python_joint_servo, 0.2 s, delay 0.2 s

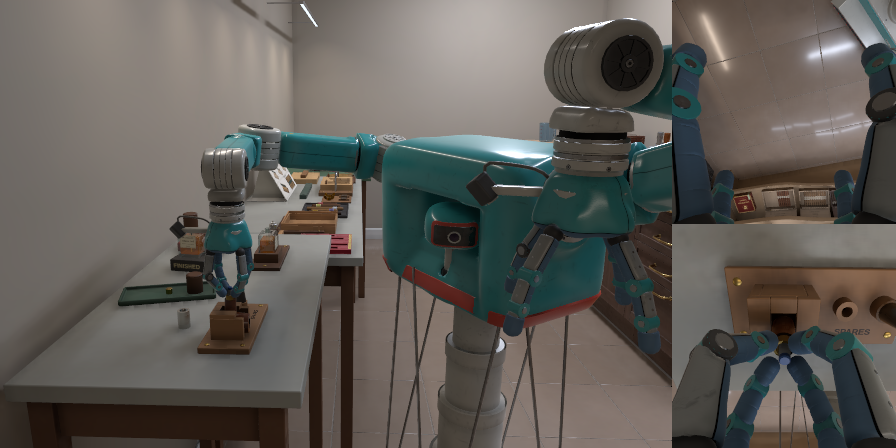R joints 94 35 -77 81 97 -89 -131, 503 -86 97, 1 -1 -100, -96 -27 0, 15, tips 0 -15 122, 14 0 122, 0 13 122, -14 0 123. L joints 137 106 -118 105 -68 101 -69, 350 491 246, 0 0 -100, 0 -100 0, 126, tips 0 73 123, 73 0 123, 0 -73 123, -73 0 123. Torso joints 422. Base. Camera 757 801 441, -45 -86 -24, -89 46 0
right.servo_j([1.641, 0.608, -1.344, 1.417, 1.691, -1.548, -2.278])
right.gripper.move(0.015)
right.move_thumb(0.000, -0.015, 0.122)
right.move_index(0.014, 0.000, 0.122)
right.move_middle(0.000, 0.013, 0.122)
right.move_ring(-0.014, 0.000, 0.123)
left.servo_j([2.384, 1.851, -2.057, 1.826, -1.187, 1.756, -1.209])
left.gripper.move(0.126)
left.move_thumb(0.000, 0.073, 0.123)
left.move_index(0.073, 0.000, 0.123)
left.move_middle(0.000, -0.073, 0.123)
left.move_ring(-0.073, 0.000, 0.123)
torso.move(0.422)
base.move(0.000, 0.000, 0.000)

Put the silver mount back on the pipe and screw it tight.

right.servo_j([1.690, 0.639, -1.336, 1.374, 1.740, -1.589, -2.340])
right.gripper.move(0.033)
right.move_thumb(0.000, -0.023, 0.123)
right.move_index(0.024, 0.000, 0.123)
right.move_middle(0.000, 0.024, 0.123)
right.move_ring(-0.024, 0.000, 0.123)
left.servo_j([2.385, 1.850, -2.057, 1.825, -1.187, 1.757, -1.208])
